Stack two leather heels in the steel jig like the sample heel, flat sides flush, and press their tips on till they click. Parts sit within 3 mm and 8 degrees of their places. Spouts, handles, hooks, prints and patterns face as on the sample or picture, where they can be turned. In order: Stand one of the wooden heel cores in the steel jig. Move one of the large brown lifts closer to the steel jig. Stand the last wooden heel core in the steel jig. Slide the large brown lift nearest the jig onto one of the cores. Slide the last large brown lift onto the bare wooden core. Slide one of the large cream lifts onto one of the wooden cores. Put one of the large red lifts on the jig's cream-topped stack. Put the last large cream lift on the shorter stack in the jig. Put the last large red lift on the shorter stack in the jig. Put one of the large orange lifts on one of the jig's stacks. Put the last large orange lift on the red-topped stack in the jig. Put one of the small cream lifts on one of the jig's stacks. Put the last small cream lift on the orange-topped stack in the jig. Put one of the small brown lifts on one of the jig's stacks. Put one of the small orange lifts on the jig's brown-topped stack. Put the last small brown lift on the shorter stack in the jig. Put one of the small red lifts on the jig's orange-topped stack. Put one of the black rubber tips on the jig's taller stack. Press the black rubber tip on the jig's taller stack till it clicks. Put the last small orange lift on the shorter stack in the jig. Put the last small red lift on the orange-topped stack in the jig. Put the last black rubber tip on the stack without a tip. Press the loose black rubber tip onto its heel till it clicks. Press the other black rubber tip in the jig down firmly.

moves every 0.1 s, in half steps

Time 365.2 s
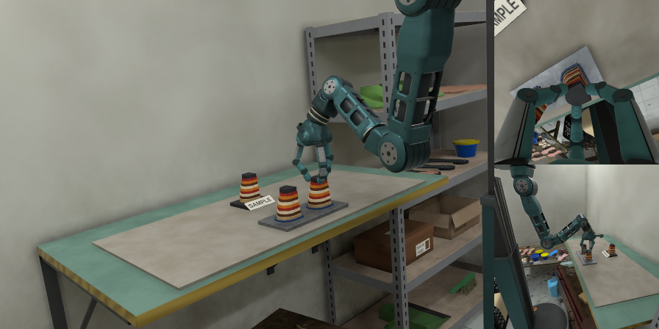C511 R541573570499600500594500465032t500475652i521512652m479512652e583549513

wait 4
R500496500
R500494500
R500494500
R500496500
hold
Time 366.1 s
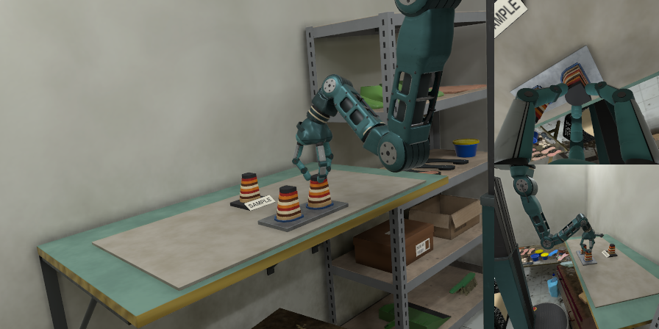C511 R541572570500600500594500465032t500475652i521512652m479512652e583549513

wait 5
R500502500
R500504500
R501504497
hold
R500502500
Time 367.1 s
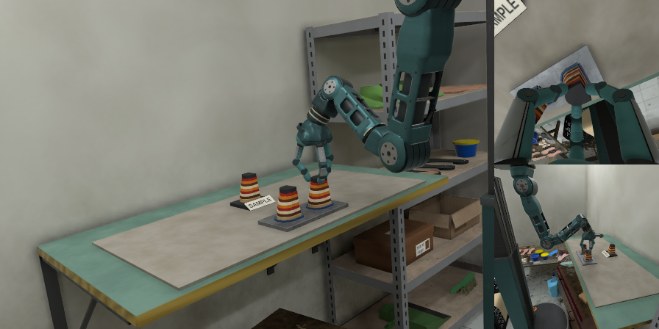C511 R541573569499600500594500465032t500475652i521512652m479512652e583549513

hold
hold
R500498500t500506498i493495497m508495496
Rt500502499i498498499m503498499
R500496500t500499500i501500500m499500500
R500492500t500499500i501501500
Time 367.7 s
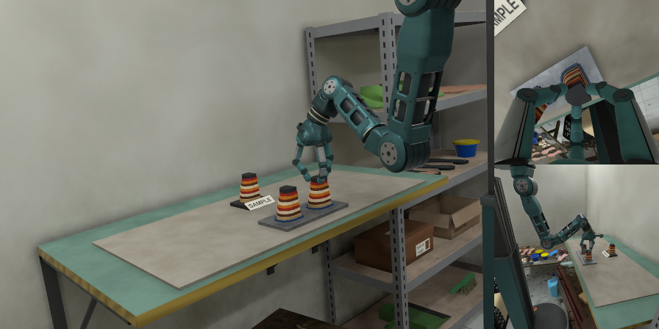C511 R541573569500600500594500465034t500474652i522513652m478513653e583549513

R500480500t500498500i501501500m499501500
R496468495t500498500i502501500m498501500
R472462477t500495500i504502500m495503500
R445466455i504503500
R427478440
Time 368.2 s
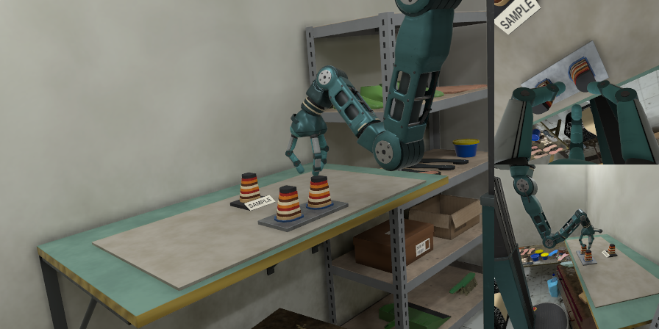C511 R536565565499600500594501465043t500470652i526515652m474515653e580548515

R421490435t500498500i502501500m498501500
R429502440
R443508451
R465512470
R482512484
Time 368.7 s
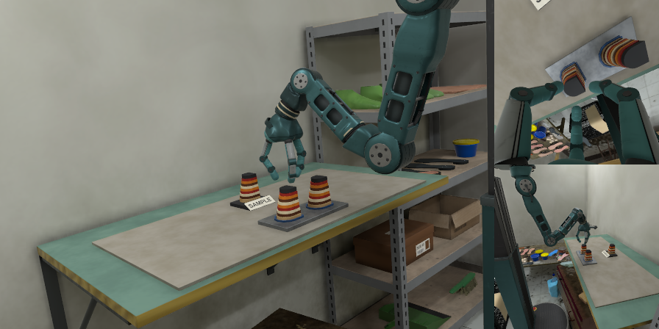C511 R519565551500600500594500465047t500468652i527516652m472516653e574548510

R493510494
R497504499
hold
hold
hold
R500514500500502500500
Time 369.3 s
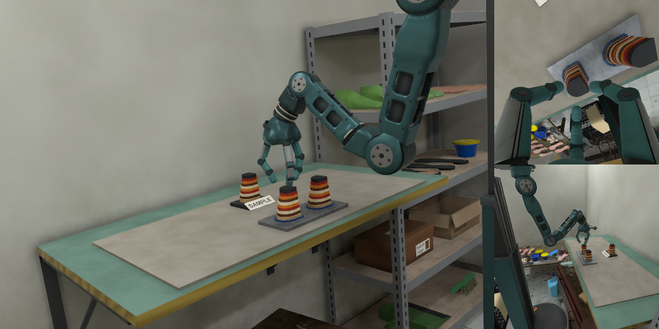C511 R518567550499600500594501465047t500468652i527516652m472516653e575549509

R500528500
R502530499
R500520500
R500512500
R500506500
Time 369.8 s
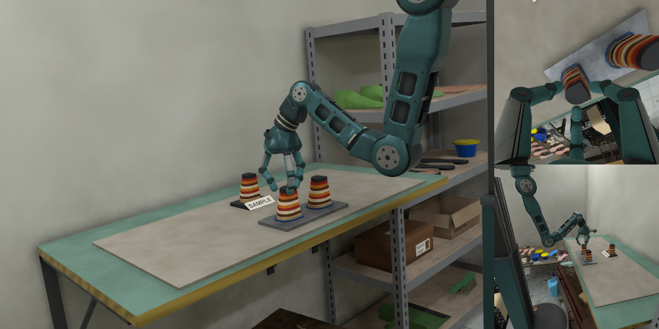C511 R518572550500600500593500465047t500468652i527516652m472516653e577549507

R501504502
hold
R500500500
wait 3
Rt500505500i496497500m505497500
Rt500510500i491495500m510494500
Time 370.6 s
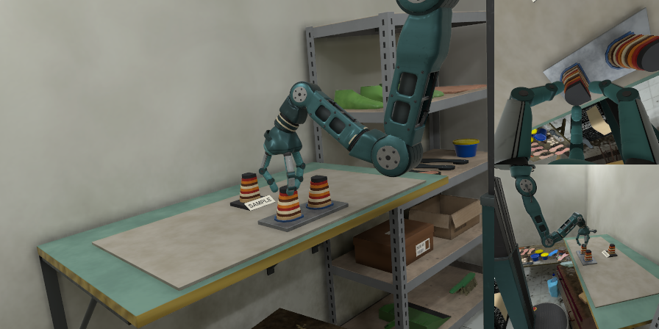C511 R518573550500600500594500465043t500470652i526515652m474515653e577549507

Rt500511500i490494500m511494500
Rt500501500i497498499m503498499
Rt500503498i495497497m506497496
Rt500506496i491495495m510494494
Rt500508497
hold
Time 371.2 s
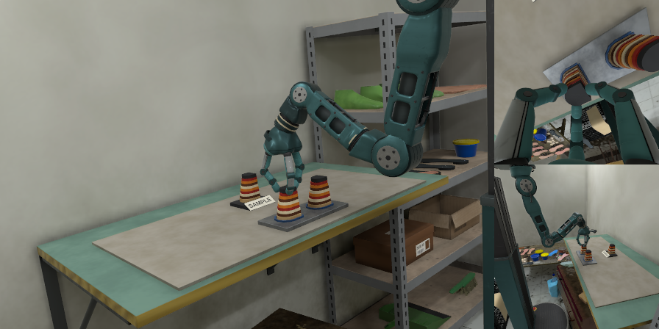C511 R518573550500600500594500465033t500474652i521512652m479512652e577550507

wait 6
R500498500
R500496500
R500494500
R500494500
hold
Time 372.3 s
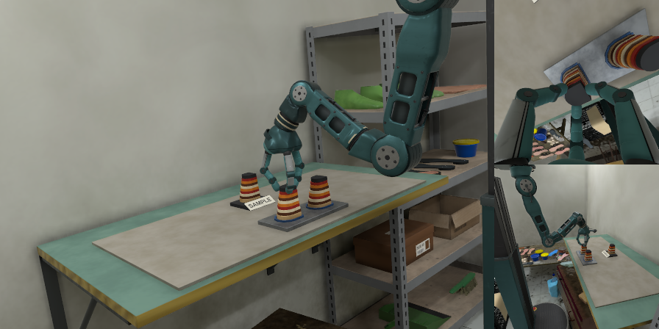C511 R518572550500600500594500465033t500475652i521512652m479512652e577549507

R500496500
hold
hold
Rt500507497i492494496m508494496
hold
hold
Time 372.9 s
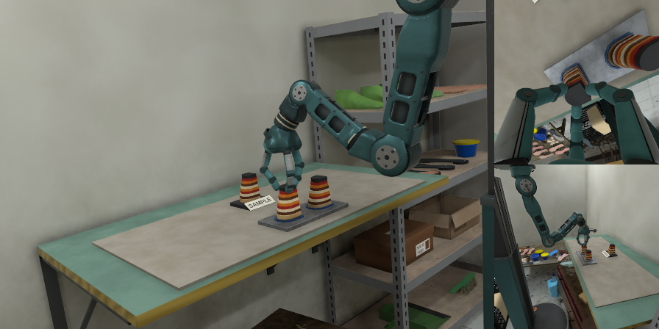C511 R518572550500600500594500465032t500475652i521512652m479512652e577549507

R502502499
R502504499i492494496m508494496
R500504500i492494496m508494496
R500504500i492494496m508494496
Ri492494496m508494496
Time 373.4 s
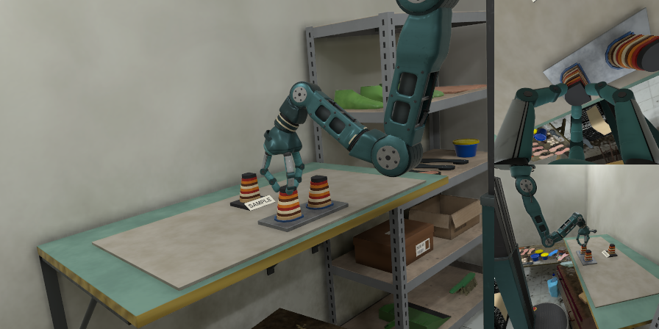C511 R518573550500600500594500465032t500475652i521512651m479512652e577549507

Ri493494496m508494496
Ri493494496m508493496
Ri493494496m508493496
R500500500i492494497m508493497
Ri493494497m508493496
Rt500505498i494496498m506495498
R500498500t500502499i498498499m502498499
R500496500t500499500i501500500m499500500
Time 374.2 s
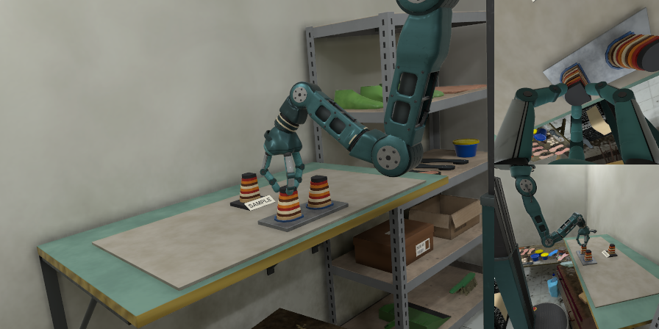C511 R518573550500600500594500465033t500474652i521512652m479512652e577550507

R500496500t500499500m499501500
R500492500t500498500i502501500m498501500
R500478500503500501500t500498500
R499464498504494505500t500494500i505503500m494503500
R494460492511464510500t500489500i510506500m490506500
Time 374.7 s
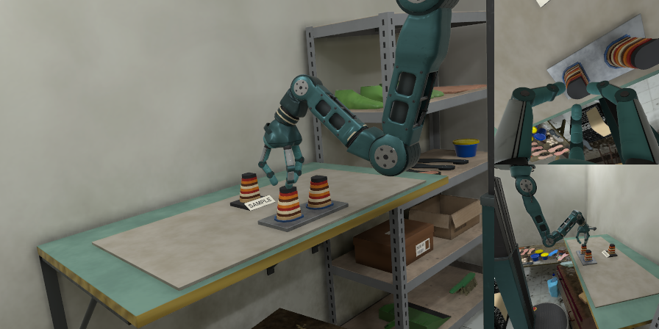C511 R518567550497600503595504469043t500469652i525515652m474515652e576549508

R487464486518432516500t500484500i515509500m485508500
R483474481525416517500t500482500i517510500m484510500
R483480481529410516500t500481500i517510500m483510500
R483486481534410513500t500481500i517510500m483510500
R481488482539412513500t500482500i517510500m483510500
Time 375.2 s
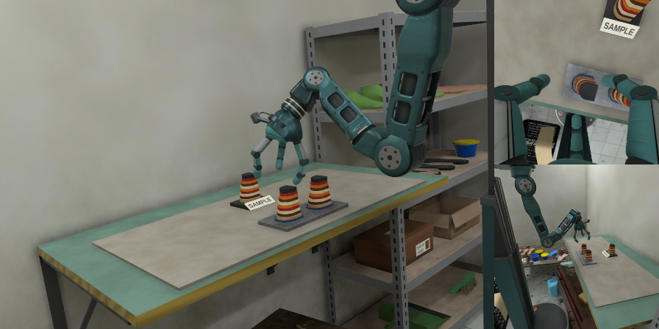C511 R514561546477596517591514540093t500444652i547527652m453527653e579550507

R481490482543414514500t500486500i514508500m486508500
R481492482549418516500
R483492481556422517500
R484492483560428517500
R484494483566430515500
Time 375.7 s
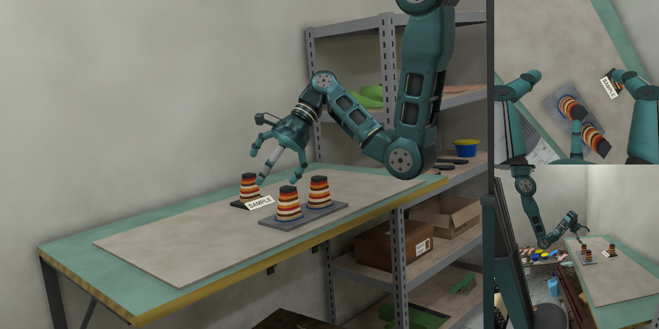C511 R508558541444576533533484593123t500430652i560535652m440535653e583551503

R481496482570432510500
R480496480574436504500
R479494483574440500500
R478494481576442494500
R478494481579444491500
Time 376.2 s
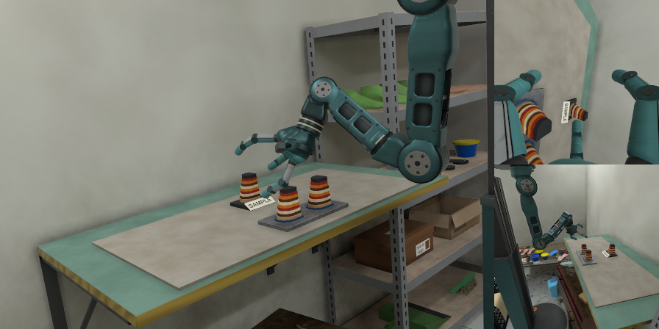C511 R502556536422551537483426565123t500430652i560535652m439535653e588552497

R478494481578446483500
R478494481576448475500
R477494482577450470500
R475494483578450468500
R475494483575450462500
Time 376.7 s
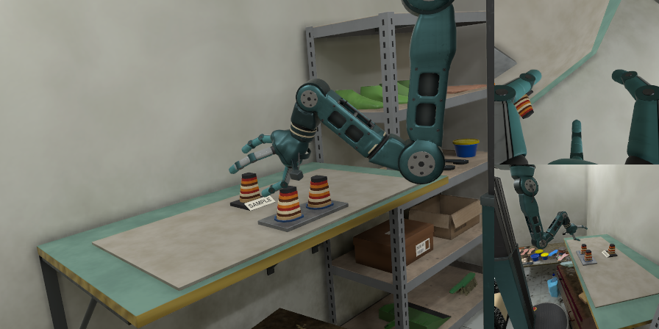C511 R496555532417545532451413496123t500430652i560535652m439535653e586552496

R477494482571450457500
R477492484565448454500
R478494486559446452500
R478494486553442446500
R477494484546440440500
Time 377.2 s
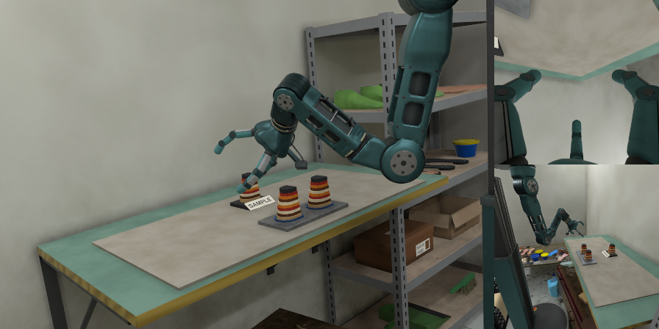C511 R490553527429567522445467423123t500430652i560535652m439535653e575550495

R477494484539436439500
R477496484534432439500
R478498486531428442500
R478498486528424446500
R478498486525420452500
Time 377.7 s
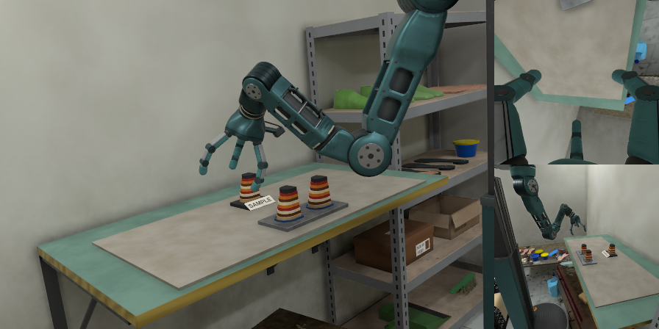C511 R484553522462592509501510401123t500430652i560535652m439535653e558545496

R477498484520416456500
R477500484515412460500
R477502484511412465500
R479504487506422469500
R483504490501434473500
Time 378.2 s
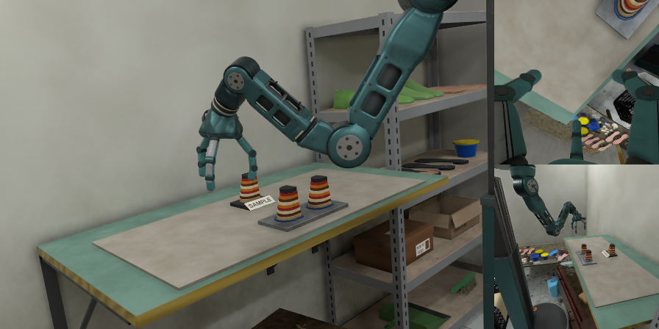C511 R479554518492600502572507431123t500430652i560535652m439535653e549540498

R488506492500452480500
R494506496499472487500
R499504498499488494500
R500500500499496498500
hold
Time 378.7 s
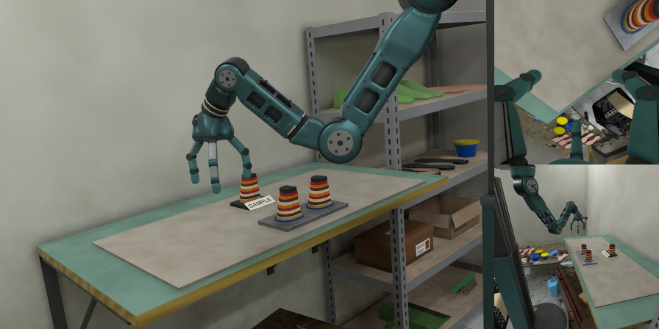C511 R478555517500600500584500446123t500430652i560535652m439535653e545537500

hold
hold
hold
hold
hold
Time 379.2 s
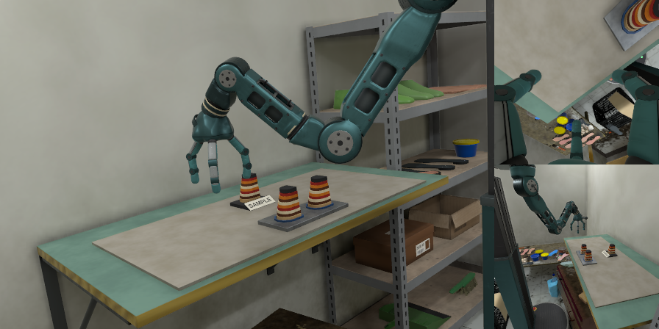C511 R478555517500600500584500446123t500430652i560535652m439535653e545537500

hold
hold
hold
hold
hold
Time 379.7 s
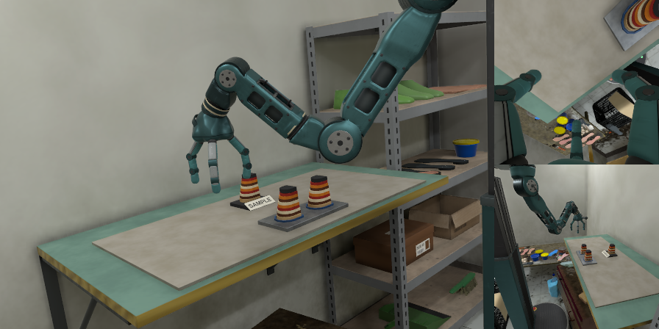C511 R478555517500600500584500446123t500430652i560535652m439535653e545537500

done
